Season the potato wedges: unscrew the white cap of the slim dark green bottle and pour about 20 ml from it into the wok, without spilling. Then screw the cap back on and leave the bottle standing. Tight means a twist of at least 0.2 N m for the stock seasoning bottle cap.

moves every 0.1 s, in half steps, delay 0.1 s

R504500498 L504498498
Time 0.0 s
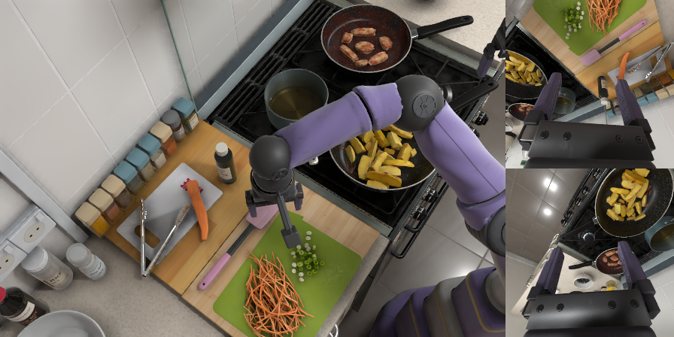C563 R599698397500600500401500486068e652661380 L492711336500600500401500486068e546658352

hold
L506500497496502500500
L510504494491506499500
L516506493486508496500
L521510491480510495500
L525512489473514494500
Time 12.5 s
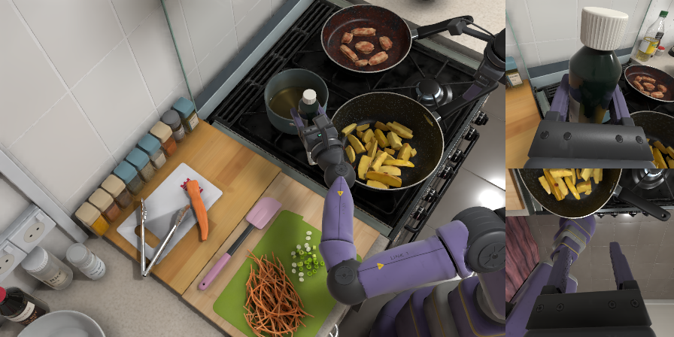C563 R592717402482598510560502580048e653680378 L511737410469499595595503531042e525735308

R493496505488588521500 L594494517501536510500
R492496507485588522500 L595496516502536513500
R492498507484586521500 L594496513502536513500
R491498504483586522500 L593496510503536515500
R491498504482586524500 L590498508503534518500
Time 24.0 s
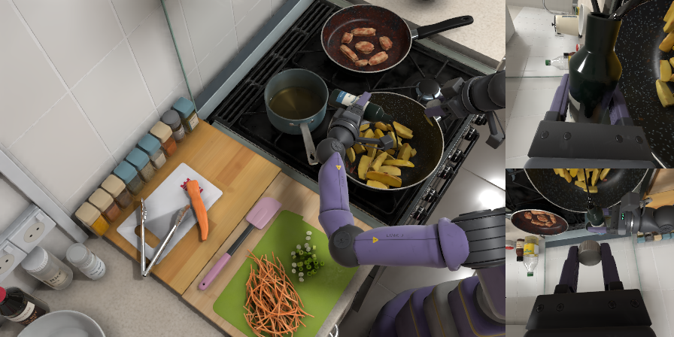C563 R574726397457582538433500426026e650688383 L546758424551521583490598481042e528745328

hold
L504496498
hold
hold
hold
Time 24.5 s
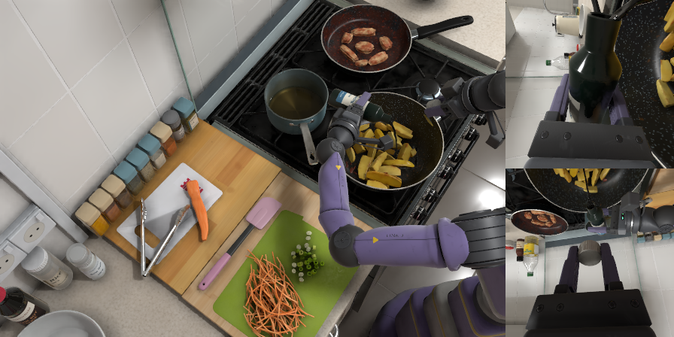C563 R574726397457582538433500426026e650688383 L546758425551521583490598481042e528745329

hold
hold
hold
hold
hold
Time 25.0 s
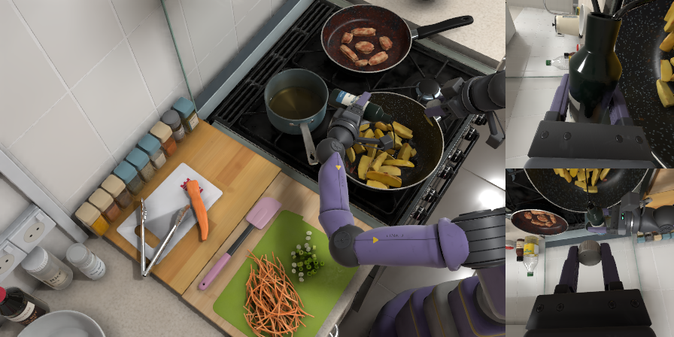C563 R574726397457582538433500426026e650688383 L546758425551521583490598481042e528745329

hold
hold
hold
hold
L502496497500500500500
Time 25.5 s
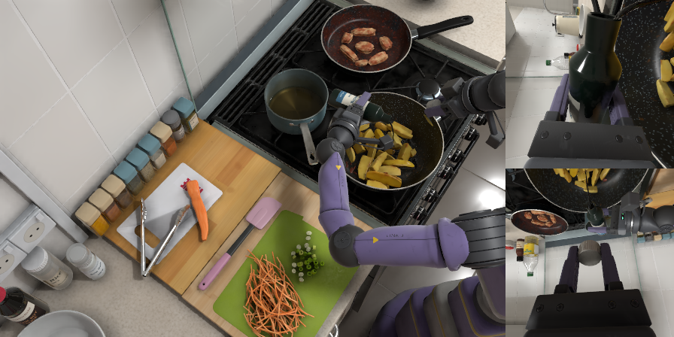C563 R574726397457582538433500426026e650688383 L546758425551521583490598481042e528745329

L502492497494498490500
L505488496488496481500
L505486496487494479500
L502484497488494477500
L502484497486494476500
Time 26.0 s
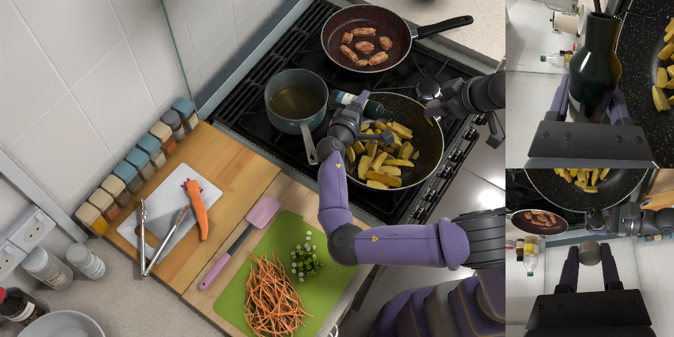C563 R574726397457582538433500426026e650688383 L546757424551521583502597474042e527743328

L504484498487494479500
L504488498493496489500
hold
hold
hold
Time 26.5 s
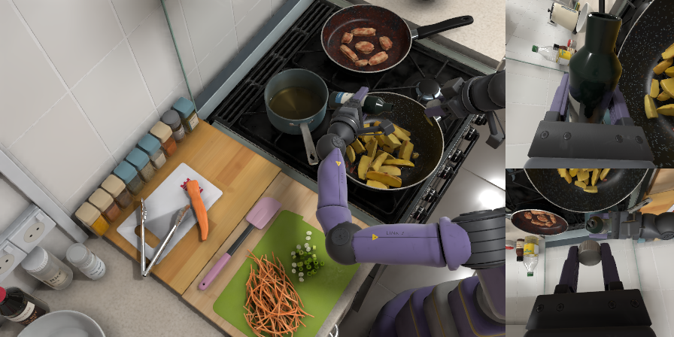C563 R574726397457582538433500426026e650688383 L546754425551521583517592466042e526740328

hold
L503498495500500500500
hold
hold
hold
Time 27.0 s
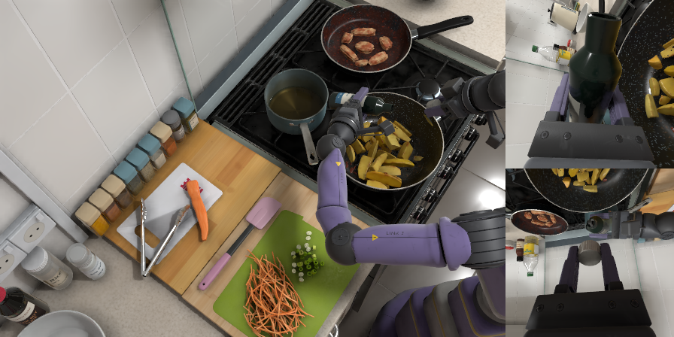C563 R574726397457582538433500426026e650688383 L546754424551521583518592466042e526741328

hold
hold
hold
R508496502498500499500 L512494495500500493500
R513492510495500497500 L524490495496500486500
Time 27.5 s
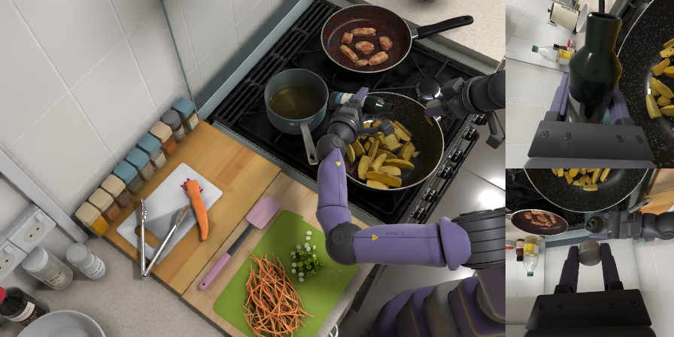C563 R574726397457582538433500426026e650688383 L546754424551521583518592466042e526741328

R519486518491500495500 L536486493492498477500
R525484524489500496500 L543482490491498472500
R526484527487500495500 L545480489491498472500
R524482526487500495500 L546480492492498470500
R524484523489502496500 L546480492490498469500
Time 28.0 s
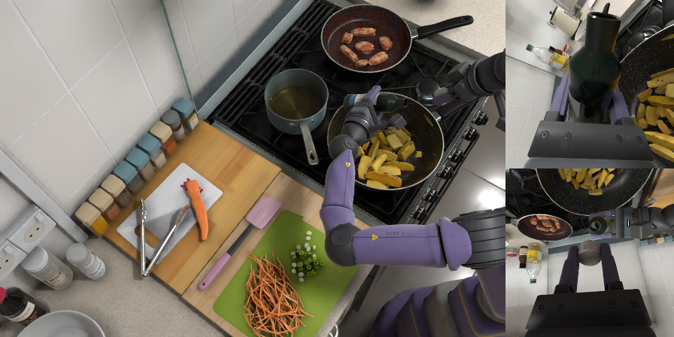C563 R579723403461587530433495426026e653689384 L555751423554516583538583460042e526739327

R522486522490502497500 L545482489490498469500
R519488515493500496500 L545480489492498470500
R514492508495500497500 L547480490492498470500
R508496502 L547478490490498469500
L545476489490498469500
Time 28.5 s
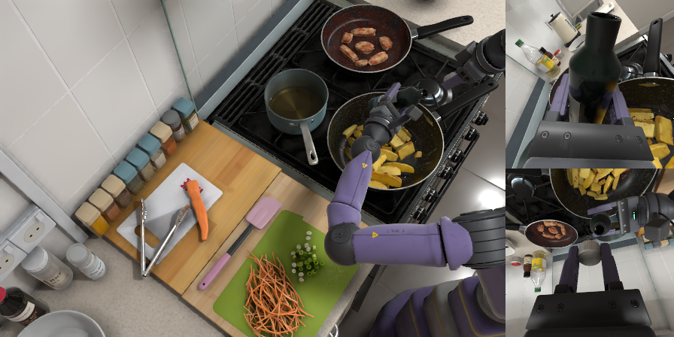C563 R583720409464591522432491427026e654690385 L567746421555507583561564454042e526739328

L543474490493498473500
L540474491494498478500
L531478490495500485500
L520484493496500491500
L512490495
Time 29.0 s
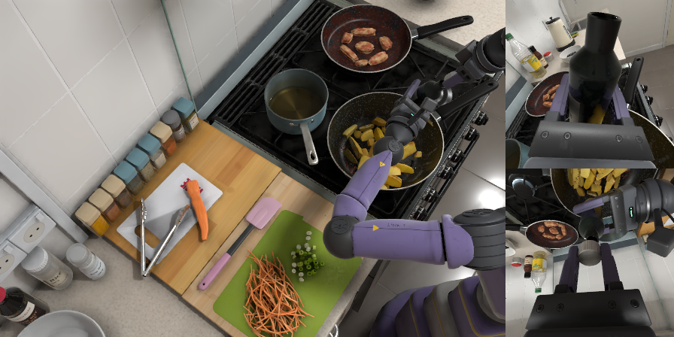C563 R583720409464591522432491427026e654690385 L578740419555501584575544451042e525735330

hold
hold
hold
hold
R500504500
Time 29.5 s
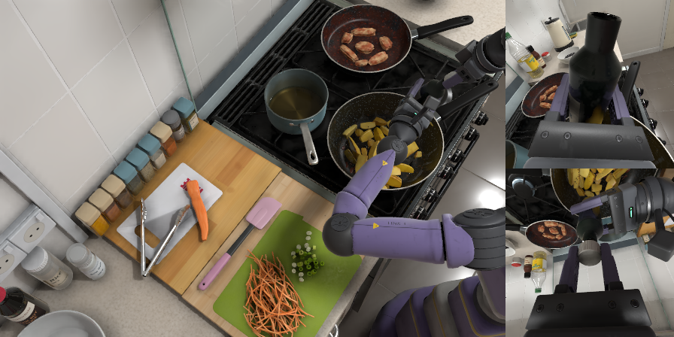C563 R583720409464591522432491427026e654690385 L579739419554501584576542450042e525735331

R497510501
R497514501499498502500
R497516501
R497516501500500500500
R498512499
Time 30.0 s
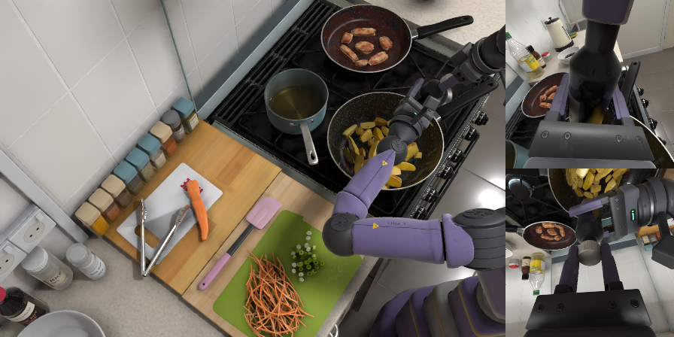C563 R582723410463591522433490427026e653692386 L579739419555501584576543450042e525735331

R500506500
R501502498499504502500
R504500498490524506500
R504500498480550511500
R504500498471574518500
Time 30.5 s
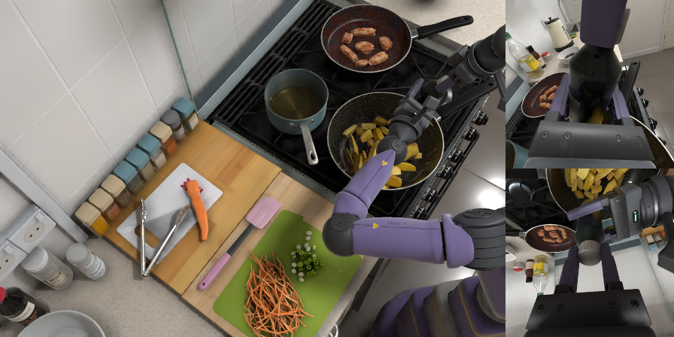C563 R581725410464591522427487433026e652693386 L579739419555501584576542450042e525734331

R504500498465590521500 L502496497503500499500
R504500498461598524500e496490495
R504500498461600524500
R504498498461600524500
R504500498461600524500 L504498498500500500500
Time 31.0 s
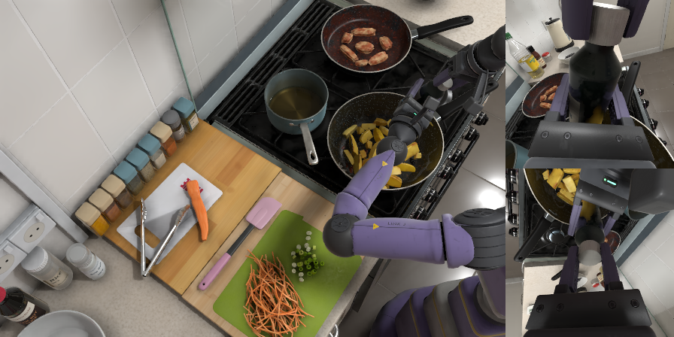C563 R581725410464591522410460516026e652690385 L579739419554500584576543451042e525735330

R504500498461600524500
R504500498461598524500
R504500498460598525500
R504500498461598524500 L502496497
R504498498461600524500e492488491
